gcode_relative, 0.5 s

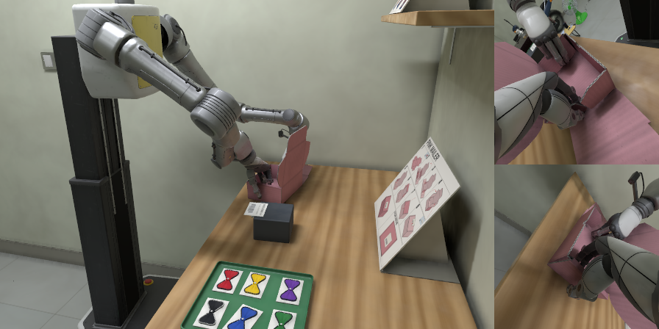R 488 51 831, 28 -23 -93, 35 93 -12, 44, tips 14 23 134, 25 84 136, 7 82 135, -10 44 68. L 582 229 818, 18 5 -98, 33 94 11, 0, tips 17 -41 133, 25 -54 133, 6 -54 132, -12 -53 130. Base. Camera 667 -1251 1430, -17 92 -35, 98 18 -1

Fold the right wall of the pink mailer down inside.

T1 G91 G1 X-1.3 Y-3.4 Z0.1 A4.0 B-1.6 C1.7 S31.0
T1 M100 (thumb) 1.3 5.4 -0.4
T1 M100 (index) -0.1 -4.9 -0.5
T1 M100 (middle) -0.1 -5.8 -0.6
T2 G91 G1 X0.3 Y0.4 Z-0.3
